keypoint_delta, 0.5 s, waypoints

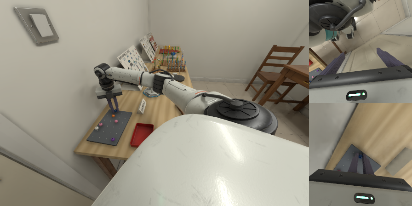R -249 463 490, 0 100 0, 95 0 32, 17. L -251 197 -269, 0 100 0, -50 0 -87, 128. Base. Head -60 39. Camera 487, 0 63 77, 100 0 0

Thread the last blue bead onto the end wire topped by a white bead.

R510450500504500501496500499 L500500501 B500500500
